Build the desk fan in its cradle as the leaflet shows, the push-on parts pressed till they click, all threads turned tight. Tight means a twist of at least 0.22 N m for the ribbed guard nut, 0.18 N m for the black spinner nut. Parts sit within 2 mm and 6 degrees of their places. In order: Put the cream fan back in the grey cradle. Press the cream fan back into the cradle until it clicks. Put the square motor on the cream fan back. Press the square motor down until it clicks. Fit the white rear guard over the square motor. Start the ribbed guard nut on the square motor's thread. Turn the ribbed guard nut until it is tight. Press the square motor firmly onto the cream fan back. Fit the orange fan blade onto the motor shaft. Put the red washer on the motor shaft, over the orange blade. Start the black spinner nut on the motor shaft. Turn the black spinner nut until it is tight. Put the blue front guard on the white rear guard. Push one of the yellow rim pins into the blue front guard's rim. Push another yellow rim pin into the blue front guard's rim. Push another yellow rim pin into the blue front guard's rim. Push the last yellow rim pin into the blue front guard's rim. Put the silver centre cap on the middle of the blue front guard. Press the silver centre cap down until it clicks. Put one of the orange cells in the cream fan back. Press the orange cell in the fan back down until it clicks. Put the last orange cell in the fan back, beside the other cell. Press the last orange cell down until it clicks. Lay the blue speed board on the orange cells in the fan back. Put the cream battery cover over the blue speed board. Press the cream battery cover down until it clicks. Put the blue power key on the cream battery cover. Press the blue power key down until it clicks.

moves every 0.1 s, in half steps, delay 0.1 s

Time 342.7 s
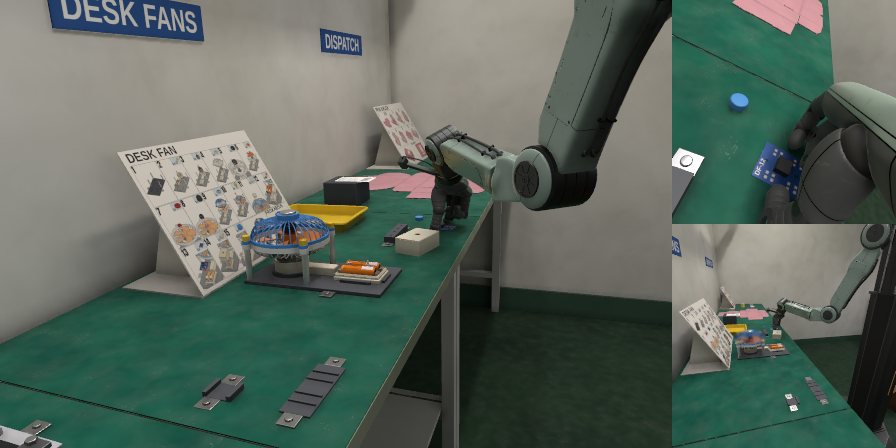C515 R562590567488599509551499586029t522523629i522590630m508552590r486548580e583538452

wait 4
Rt500499501
hold
hold
R500502500t500502500i500497500
Rt500504500i500495500
hold
Rt500505500i500495500
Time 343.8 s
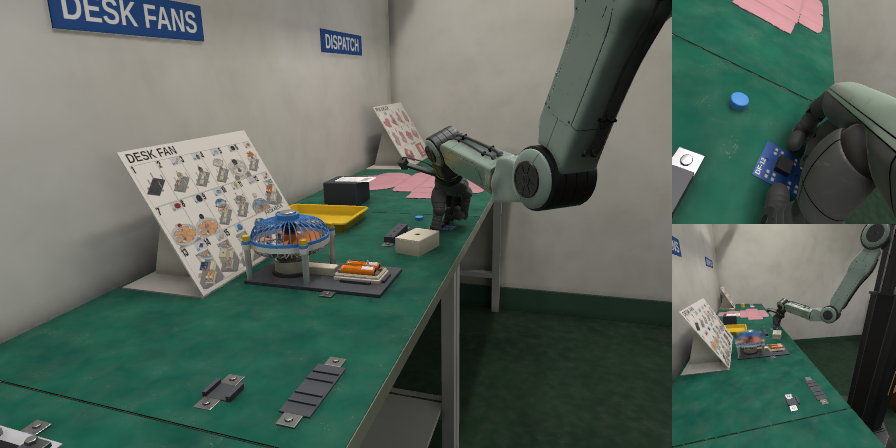C515 R562590567488599509551499586023t522527628i522584630m508552590r486548580e583538452

Ri500495500
Rt500500501i500499500
Rt500501500i500498499m500500499r500500499
Rt501502499i501496498m500499496r500500496
Rt500502499
Rt500504499i501495498m501500496r500500496
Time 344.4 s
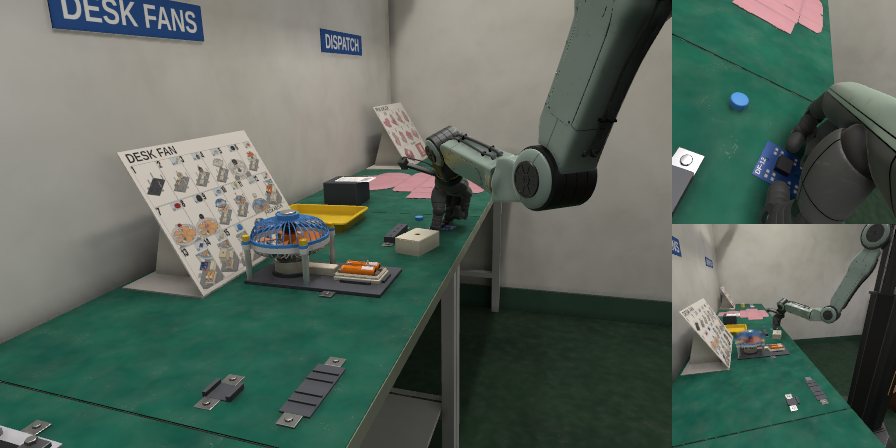C515 R562590567488599509551499586022t522527629i523584631m508552587r486548577e583538452

Rm501500496r500500497
Rm500500496r500500497
Rm500500496r500501497
R500498500m500500496r500501497
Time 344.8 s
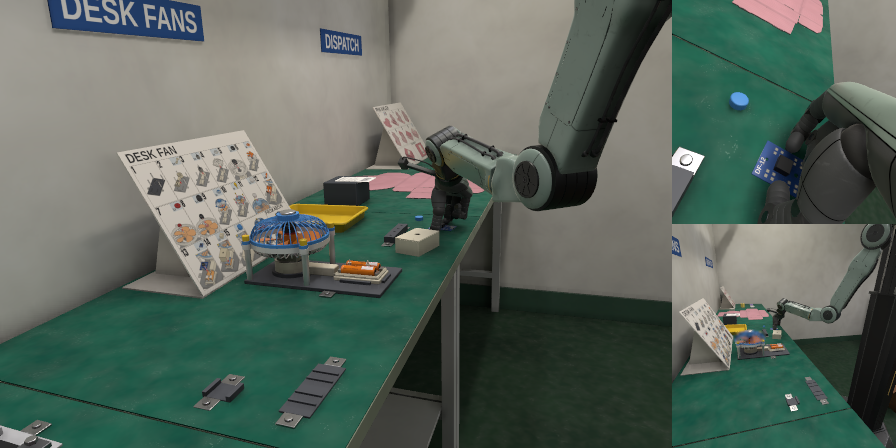C515 R562590567488599509551499586022t522527629i523584631m508552582r486549573e583538452

R500488500
R500474500m500501498r500501498
R498460496
R488454481
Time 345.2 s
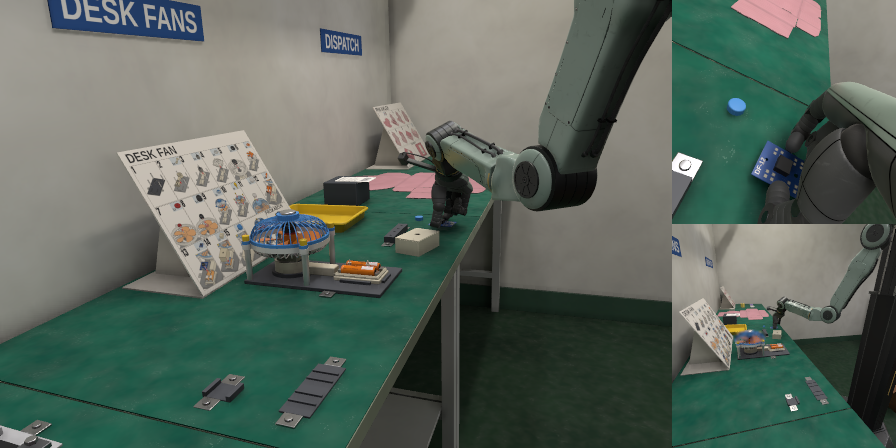C515 R562583566488599509551498586022t522527629i523584630m508553578r486550570e583539451

R472452457500498500500
R460460436
R450478420498496499500
R446492416498494499500
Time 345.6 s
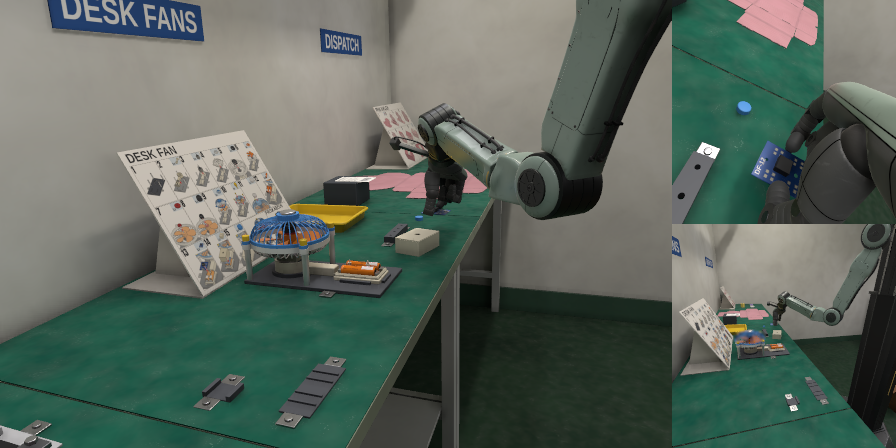C515 R554576554488599509550498587022t522527629i523584630m508553578r486550570e583541443

R444496415500494500500
R444496415
R444496412497496501500
R445494413497494501500
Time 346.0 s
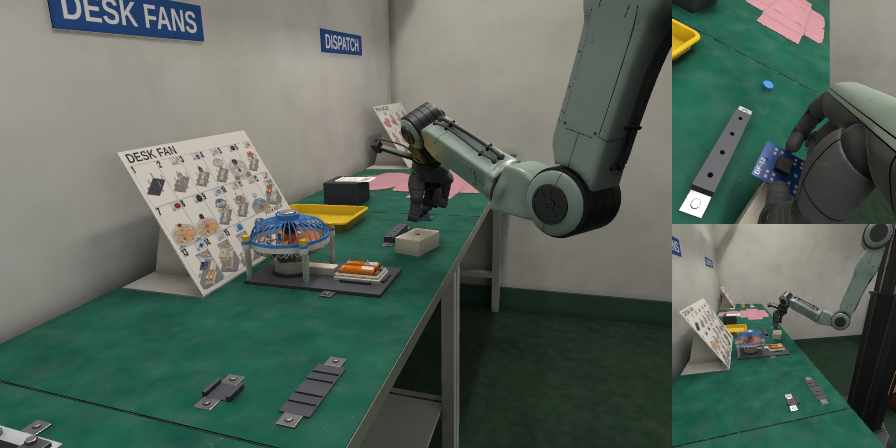C515 R540575532488599509546497589022t522527629i523584630m508553578r486550570e584544431

R445496413
R445496413498496499500
R444496415498494499500
R443496414497494501500
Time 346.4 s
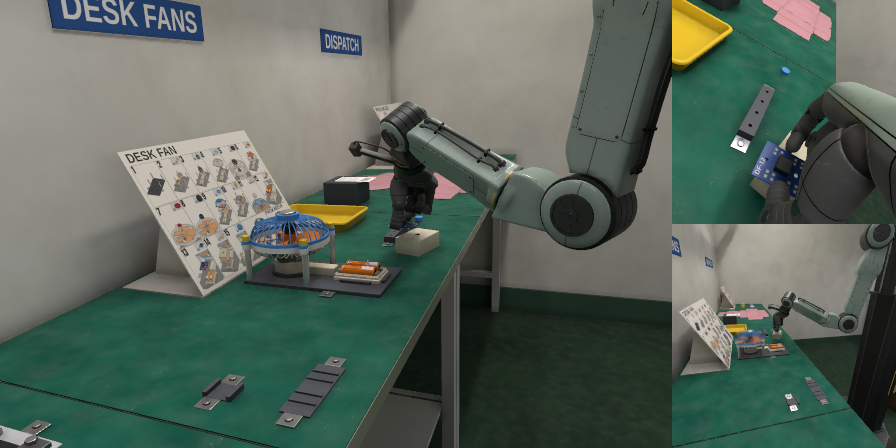C515 R530574516488599509544497590022t522527629i523584630m508553578r486550570e585545424

R443494414499496502500
R445496413497496501500
R445496413497494501500
R446496416497494501500
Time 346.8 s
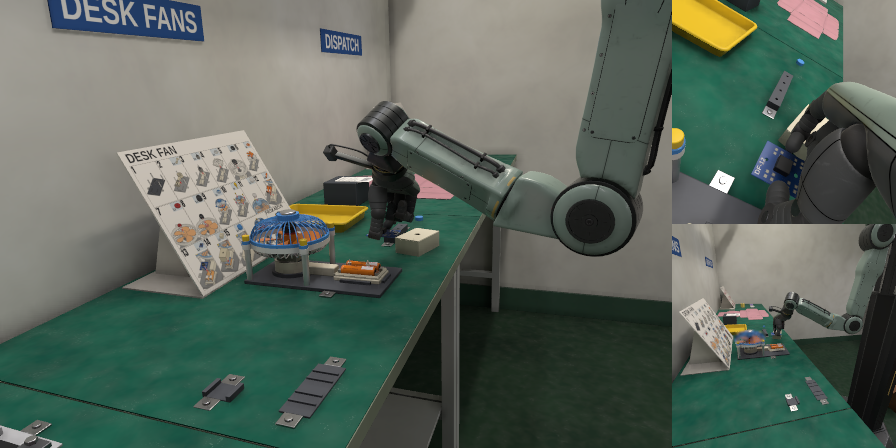C515 R518572497487599509541497591022t522527629i523584630m508553578r486550570e586546420

R446500416497496501500
R456512431497496501500
R473530460
R487532483
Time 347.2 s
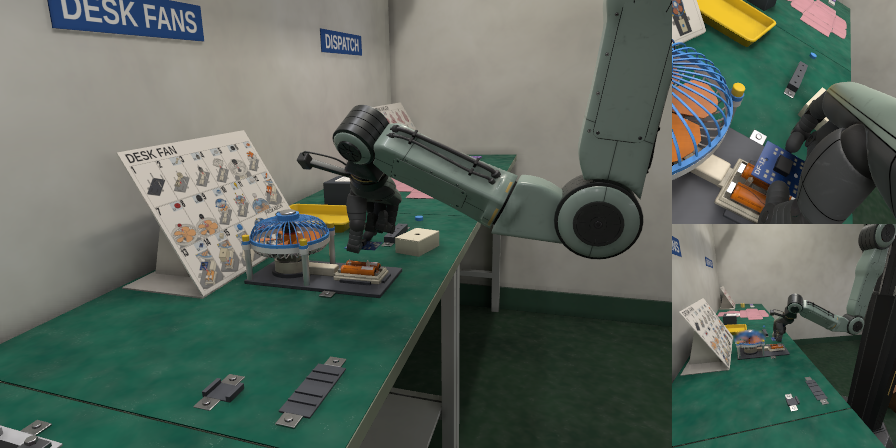C515 R508575482487599508538497592022t522527629i523584630m508553578r486550570e585546418

R496518495
hold
hold
hold
hold
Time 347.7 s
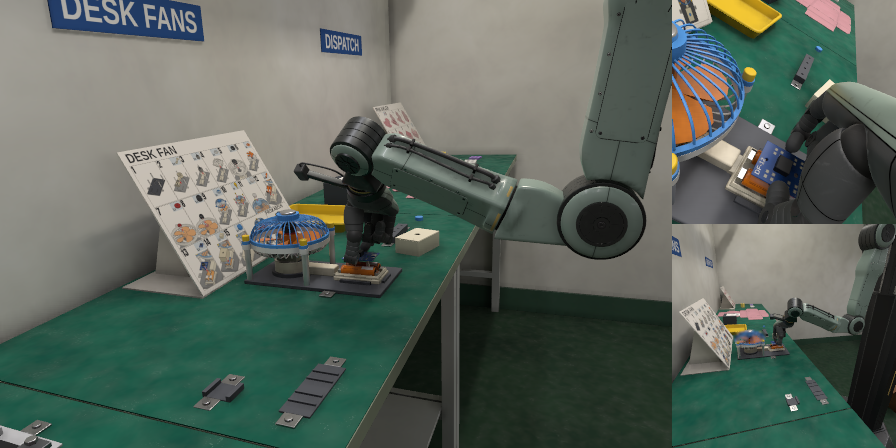C515 R508578482487599507538498592022t522527629i523584630m508553578r486550570e585546418

R500506500501498503500
R501512498
R501514498
R500514500502500501500
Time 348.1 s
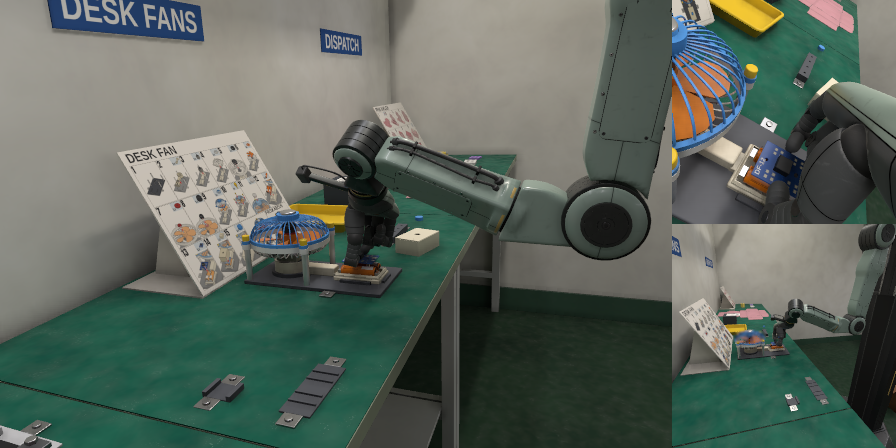C515 R508580482485599508537498593022t522527629i523584630m508553578r486550570e586546417

hold
hold
hold
Rt500502499i500498500
Rt500500499i500499500
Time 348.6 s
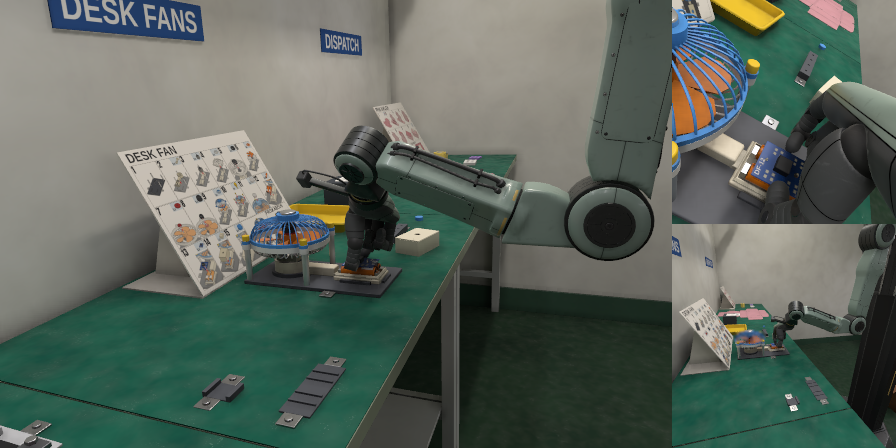C515 R508581482485599508537498593022t522527629i523584631m508553578r486550570e587546417

Rt500499500i500501500
hold
Rt500498501i500502500
Rt500497500i500504500m500500503r500499503
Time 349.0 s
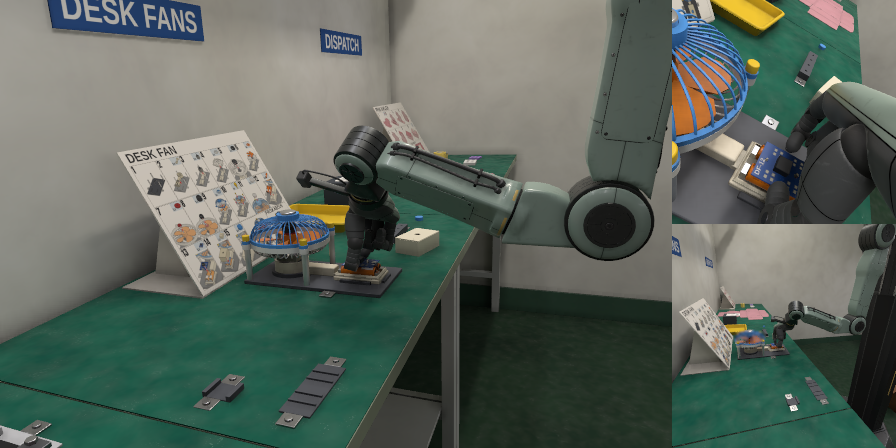C515 R508581482485599508537498593024t522526629i523585631m508553578r486550570e587546417

Ri499504500m500500507r500499506
Rm500500507r500499507
Rm500500507r500499506
hold
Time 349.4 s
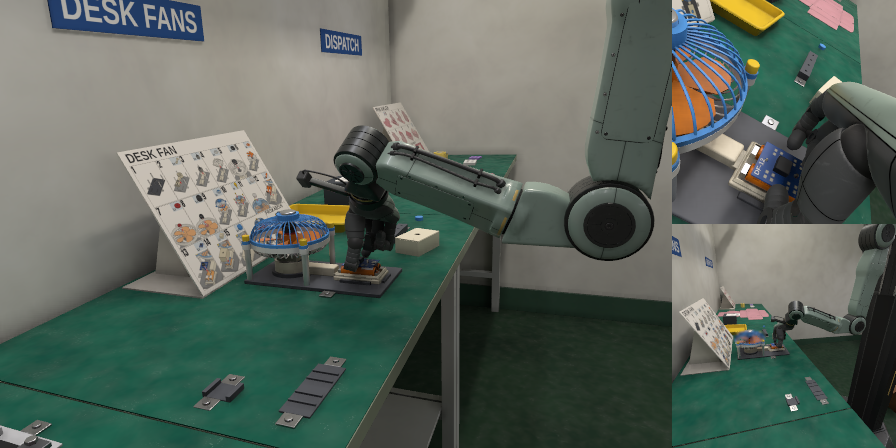C515 R508581482485599508537498593028t522523629i522589631m508552586r486549577e587546417

Rm500500503
Rr500500501
hold
hold
R500490500
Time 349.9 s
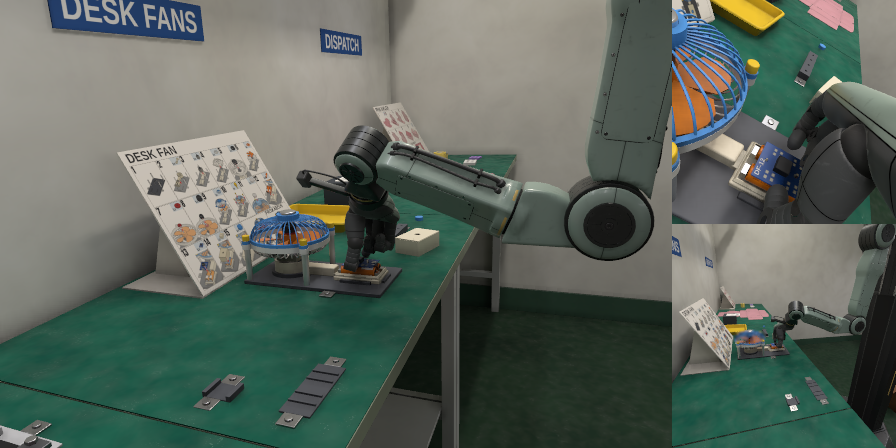C515 R508580482485599508537498593028t522523629i522589631m508552589r486548579e587546417

R500476500
R500468500
R500468500
R500478500
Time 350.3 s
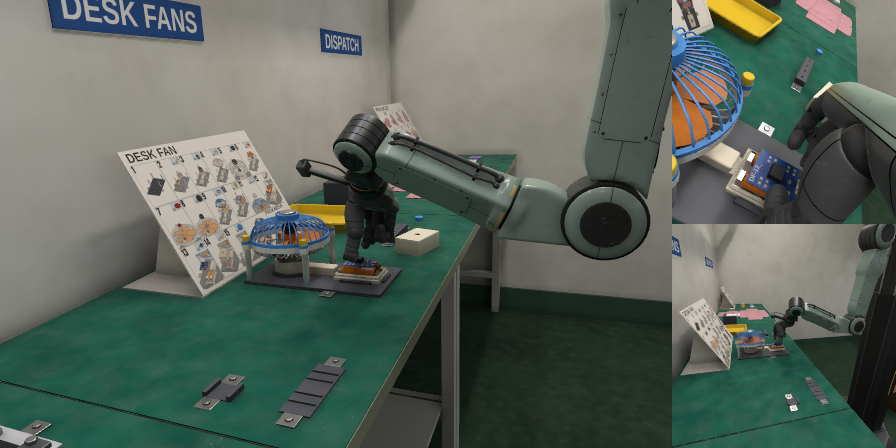C515 R508575482485598508537498593028t522523629i522589631m508552589r486548579e585546417

R500490500
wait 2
Rt500500501i500501502
Rt500495509i498508511
Rt501482518i497522518
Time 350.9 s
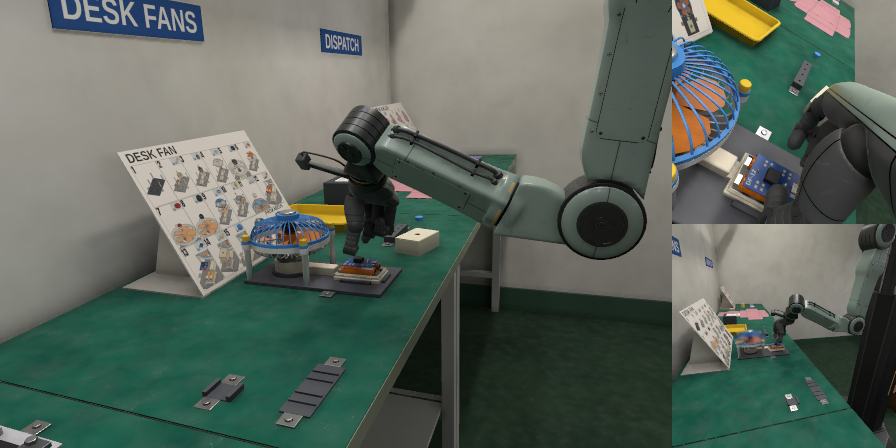C515 R508573482485599508537498593029t522523630i522590632m508552589r486548579e585546418

Rt500471517i498528515
Rt498472508i500520506
Rt497484501i501511499
Rt498493499i501505499
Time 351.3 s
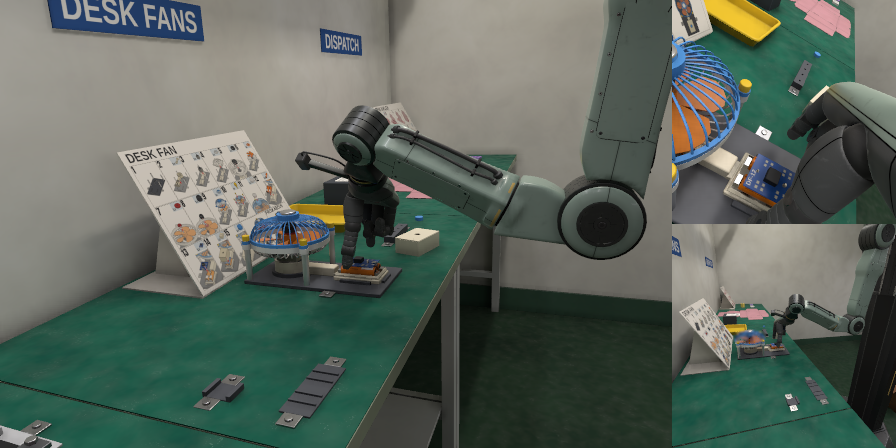C515 R508573482485599508537498593075t522492649i519620650m508552589r486548579e585546418

Rt498497499
Rt499498499
R504490505500496500500t500506501i500497501
R511472513501488498500t500510501i500493501
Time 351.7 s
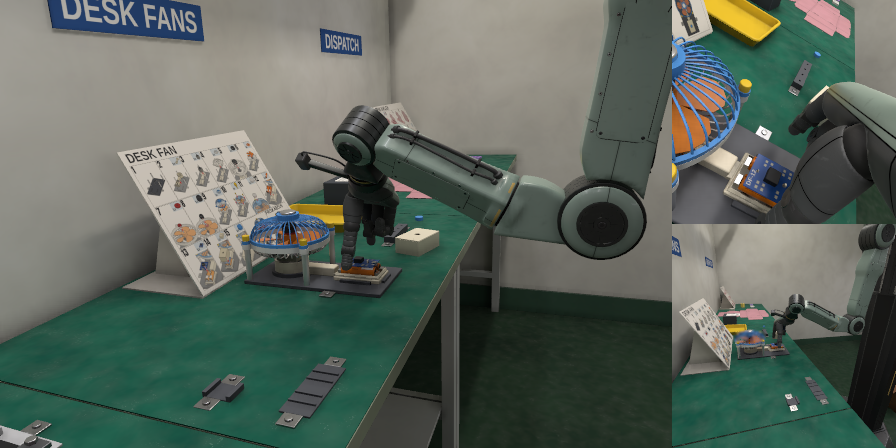C515 R508573482485599508536498593080t520489648i520624649m508552589r486548579e585546418

R519468523503480499500t500513501i500490501
R526480534503472499500t500511500i500490500
R532492540503468499500t500511500i500490500
R531496542503468502500t500505500
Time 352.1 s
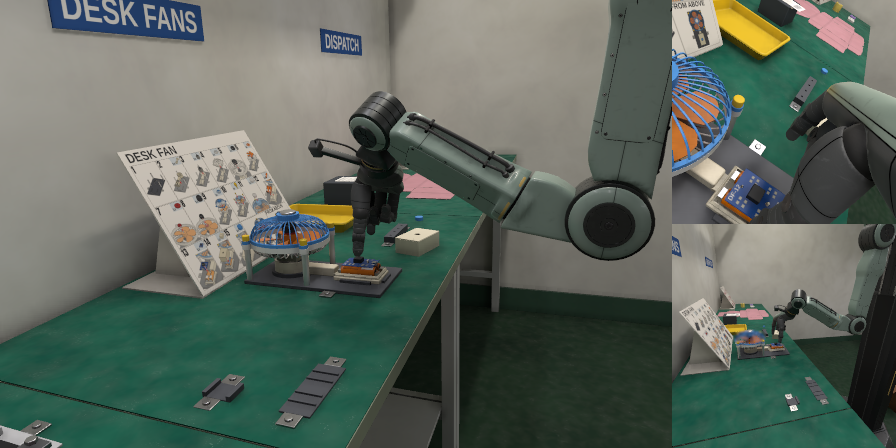C515 R513568489484599506517496598058t520504649i520610650m508552589r486548579e591546416

R532496540505466503500t500505500i500494500
R532496540506466501500
R532496540506466501500t500507500i500493501m500500497r500501497
R531498542506466501500t500499500i500498500m500500501r501500500
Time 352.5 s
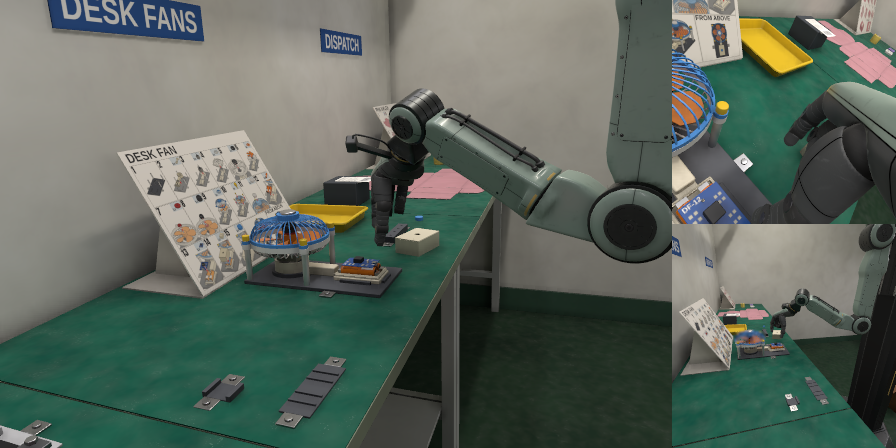C515 R520567498482598505491494599049t520510649i520603650m508553589r486549579e597546412

R532498543505468503500t500499500m500500501r500500501
R532498543503468502500
R532496540503466502500
R531496542503466502500
